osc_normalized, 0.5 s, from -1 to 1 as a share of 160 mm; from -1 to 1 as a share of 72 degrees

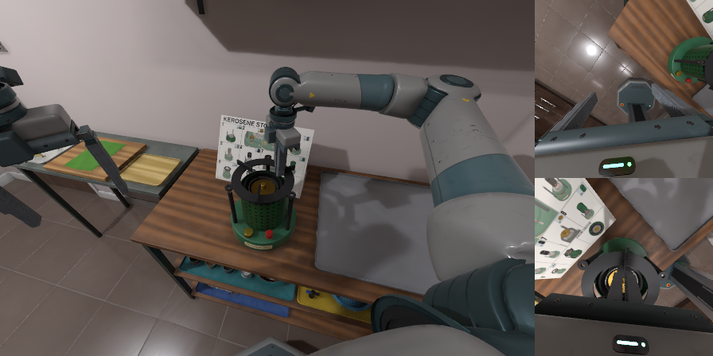R 557 -243 260, 0 1 -100, -100 1 0, 6. L 483 205 396, 0 0 -100, 20 -98 0, 128. Base. Camera 133 -31 688, 66 -27 -70, -37 -93 0

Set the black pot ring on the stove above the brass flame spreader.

[0.001, 0.001, -0.083, 0.000, 0.000, 0.000, 1.00, 0.000, 0.000, 0.000, 0.000, 0.000, 0.000, -1.00, 0.000, 0.000, 0.000]
